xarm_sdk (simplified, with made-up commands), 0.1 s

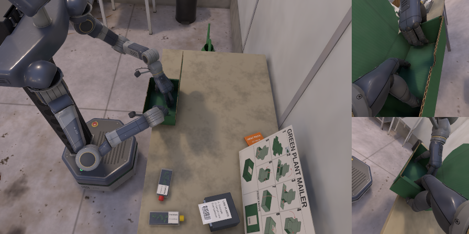R 457 -114 26, 0 0 -100, 3 100 0, 4, tips 15 40 122, 21 59 124, 4 60 123, -13 60 120, -27 60 110. L 474 40 15, 2 -3 -100, -67 74 -3, 96, tips 15 12 122, 23 -105 124, 6 -106 125, -10 -40 66, -21 -39 59. Base. Camera 592 -809 1119, -3 55 -83, 100 8 1
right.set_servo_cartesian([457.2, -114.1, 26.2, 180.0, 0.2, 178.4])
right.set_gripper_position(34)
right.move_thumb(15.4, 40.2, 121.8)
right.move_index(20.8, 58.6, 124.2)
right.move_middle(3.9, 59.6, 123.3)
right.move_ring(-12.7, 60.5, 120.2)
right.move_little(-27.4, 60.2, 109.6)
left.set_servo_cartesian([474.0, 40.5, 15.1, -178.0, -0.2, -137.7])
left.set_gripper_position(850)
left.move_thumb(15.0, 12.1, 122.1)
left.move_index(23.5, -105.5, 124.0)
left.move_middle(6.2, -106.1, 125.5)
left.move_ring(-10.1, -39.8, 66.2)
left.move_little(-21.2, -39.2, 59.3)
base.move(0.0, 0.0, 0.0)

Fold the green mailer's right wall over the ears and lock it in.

right.set_servo_cartesian([458.0, -112.3, 22.7, 179.9, 0.1, 178.4])
right.set_gripper_position(0)
right.move_thumb(18.6, 65.5, 109.4)
right.move_index(20.1, 43.0, 117.9)
right.move_middle(4.1, 54.2, 121.2)
right.move_ring(-12.6, 59.1, 119.7)
right.move_little(-27.3, 59.6, 109.5)
left.set_servo_cartesian([473.3, 42.0, 1.7, -180.1, -0.7, -137.6])
left.set_gripper_position(778)
left.move_thumb(14.5, 6.8, 123.2)
left.move_middle(5.3, -101.7, 127.7)
left.move_ring(-10.2, -39.7, 66.2)
left.move_little(-20.9, -39.2, 59.3)
base.move(0.1, 0.0, 0.0)
